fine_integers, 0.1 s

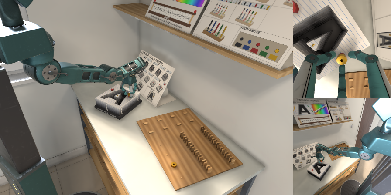R 626 45 950, 0 0 -100, 37 -93 0, 40, tips 0 -28 153, 24 14 152, -24 14 153. Base. Camera -273 -758 1713, 67 49 -55, 60 -80 1
62636,4524,95001,-30818,-5878,-13,3955,0,-2795,15250,2427,1401,15195,-2446,1412,15257,0,0,0

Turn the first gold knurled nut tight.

62618,4520,95000,-30823,-5865,-11,3336,0,-2295,15250,2127,1201,15295,-1946,1112,15257,8,0,0
